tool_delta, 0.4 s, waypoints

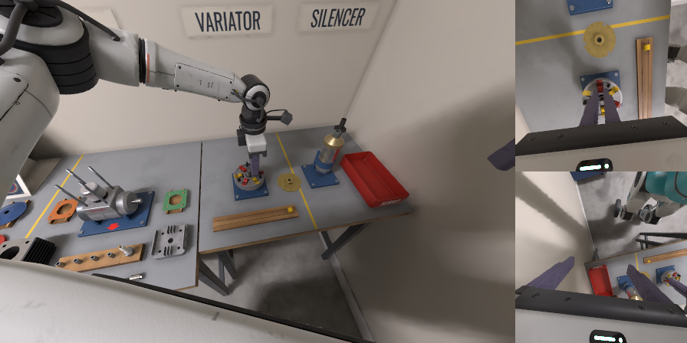R 400 163 149, 0 100 0, -98 0 20, 128. L -10 434 381, 0 100 1, 18 1 -98, 12. Base. Head 11 49. Camera 1336, 0 76 65, 100 0 0

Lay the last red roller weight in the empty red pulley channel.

R500500500 L500500503500500500515 B500500500 E500500
